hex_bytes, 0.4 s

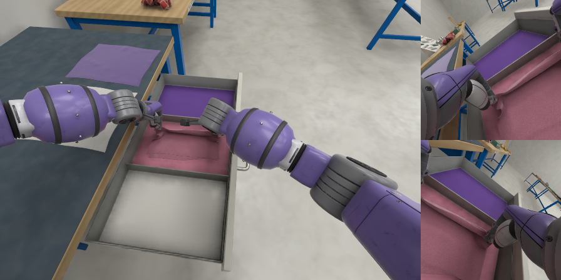R 15 530 412, 0 100 0, 14 0 99, 0, tips 12 47 121, 21 42 123, 4 57 127, -12 47 122. L -186 530 441, 0 100 0, -14 0 -99, 0, tips 18 -41 123, 17 -54 124, 4 -47 126, -12 -47 122. Base. Head 6 54. Camera 1277, 0 81 58, 100 0 0

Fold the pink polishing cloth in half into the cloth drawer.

7FC8938E1800800800FFF8008008008008008008008008008008008008027768E8800800800FFF800800800800800800800800800800800800800800800800800
